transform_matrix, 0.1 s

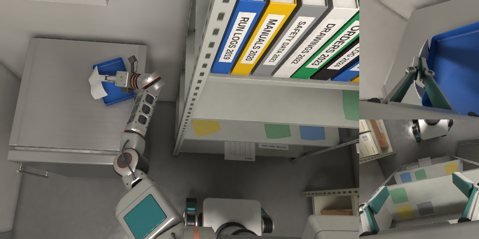R 364 -208 539, 0 0 -100, 0 100 0, 144. L 711 652 81, 23 85 -47, 21 -52 -83, 2. Camera 212 372 1258, 27 -5 -96, 4 -100 6
right matrix: -1.000 -0.001 0.000 0.364 -0.001 1.000 0.000 -0.208 0.000 0.000 -1.000 0.539; gripper: 0.144
left matrix: 0.951 0.212 0.227 0.711 -0.088 -0.515 0.852 0.652 0.298 -0.830 -0.471 0.081; gripper: 0.002

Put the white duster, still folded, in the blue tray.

left matrix: 0.954 0.207 0.218 0.711 -0.087 -0.503 0.860 0.636 0.288 -0.839 -0.462 0.069; gripper: 0.000
